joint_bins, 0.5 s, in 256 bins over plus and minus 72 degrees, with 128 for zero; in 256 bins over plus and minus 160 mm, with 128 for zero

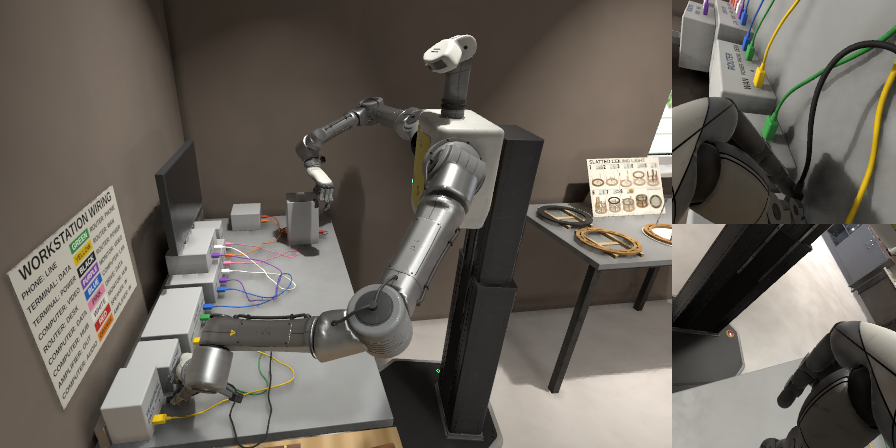R joints 54 82 -63 124 123 -67 -98, 439 -283 218, 14 15 -98, -73 68 0, 17, tips 15 27 134, 16 74 135, 7 47 80, -11 44 71. L joints 28 56 -37 73 101 -35 -100, 701 465 38, 58 13 -80, -23 97 0, 0, tips 17 -40 134, 17 -62 136, 7 -49 68, -11 -46 60. Torso joints 791. Base. Camera 299 1075 776, 5 -91 -42, -100 -7 1

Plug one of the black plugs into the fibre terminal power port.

128 128 128 128 128 128 128 42 128 128 128 128 128 128 128 128 128 128 128 128 131 128 126 124 131 128 124 0 128 128 128 128 128 128 128 128 128 128 128 128 126 128 128 128
